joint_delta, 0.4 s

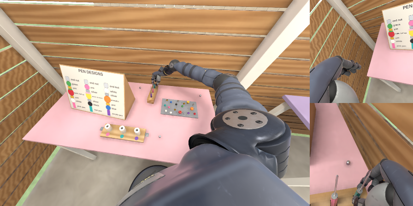R joints 53 58 -61 69 98 -45 -6, 623 -383 80, -5 33 -94, 99 15 0, 5, tips 15 32 124, 16 60 126, 6 44 74, -10 40 66, -21 39 59. L joints 102 76 -60 116 87 -98 38, 445 354 442, 0 0 -100, -100 0 0, 96, tips 15 12 123, 21 -106 124, 4 -106 125, -13 -107 122, -28 -104 102. Torso joints 721. Base. Head -34 52. Camera 113 -42 625, 51 -35 -79, -56 -83 0

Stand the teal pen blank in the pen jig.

R500500500499500500499495t500506498i501491498m500499500r500501500l500500500 B500500500
